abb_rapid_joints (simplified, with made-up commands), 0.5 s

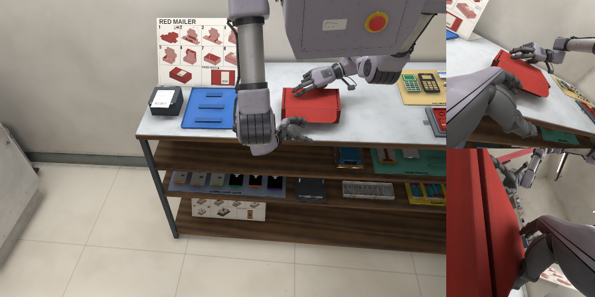R joints 11 -8 65 63 -94 -144, 379 19 64, 24 68 -70, -64 65 42, 96, tips 15 -11 123, 25 100 126, 5 104 125, -11 40 66, -27 38 59. L joints -42 -1 95 102 -41 -49, 154 34 52, 13 -90 -41, -99 -14 1, 79, tips 15 3 124, 25 -96 125, 5 -88 126, -11 -40 66, -27 -37 60. Torso joints 673. Base. Camera -842 209 987, 70 10 -71, 5 -99 -9
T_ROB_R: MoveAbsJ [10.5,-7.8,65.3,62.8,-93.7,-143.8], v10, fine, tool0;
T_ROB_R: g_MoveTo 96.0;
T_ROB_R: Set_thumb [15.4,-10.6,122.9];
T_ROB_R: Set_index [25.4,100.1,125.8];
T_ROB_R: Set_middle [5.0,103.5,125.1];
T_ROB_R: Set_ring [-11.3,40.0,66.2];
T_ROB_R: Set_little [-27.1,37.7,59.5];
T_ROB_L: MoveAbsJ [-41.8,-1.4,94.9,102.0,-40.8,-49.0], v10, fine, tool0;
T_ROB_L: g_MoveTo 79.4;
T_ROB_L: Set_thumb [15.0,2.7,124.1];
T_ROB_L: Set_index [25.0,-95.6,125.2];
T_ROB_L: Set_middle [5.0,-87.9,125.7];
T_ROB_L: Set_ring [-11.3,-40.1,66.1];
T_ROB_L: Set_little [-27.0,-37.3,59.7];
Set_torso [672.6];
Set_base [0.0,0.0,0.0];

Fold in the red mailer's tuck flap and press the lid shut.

T_ROB_R: MoveAbsJ [10.2,-6.7,66.2,67.6,-94.2,-138.9], v40, fine, tool0;
T_ROB_R: g_MoveTo 76.9;
T_ROB_R: Set_thumb [20.5,-6.6,124.2];
T_ROB_R: Set_index [24.7,89.1,127.8];
T_ROB_R: Set_middle [5.0,103.4,125.3];
T_ROB_R: Set_ring [-11.4,40.3,66.0];
T_ROB_R: Set_little [-27.3,37.7,58.8];
T_ROB_L: MoveAbsJ [-42.5,-3.4,101.2,93.9,-40.8,-41.2], v80, fine, tool0;
T_ROB_L: g_MoveTo 86.7;
T_ROB_L: Set_thumb [15.2,2.6,124.1];
T_ROB_L: Set_index [24.9,-96.2,125.2];
T_ROB_L: Set_middle [5.0,-103.2,124.2];
T_ROB_L: Set_ring [-11.4,-39.9,66.3];
T_ROB_L: Set_little [-27.2,-37.3,59.8];
Set_base [0.1,-0.1,0.0];
